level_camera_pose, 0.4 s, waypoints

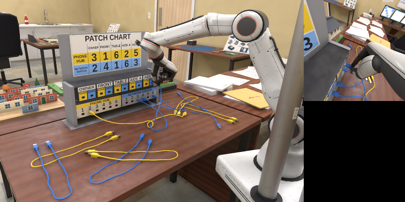R 40 361 1220, -20 95 24, 77 0 64, 0, tips 21 54 176, 23 77 178, 9 61 100, -14 58 89, -30 56 80. Base. Camera 508, 1 36 93, 100 -2 0
R510590555480595524577500564000t500500500i500500500m500500500r500500500l500500500 B500500500

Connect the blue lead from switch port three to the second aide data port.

R509590556t502520493i503481492m500500493r500501493l500501495
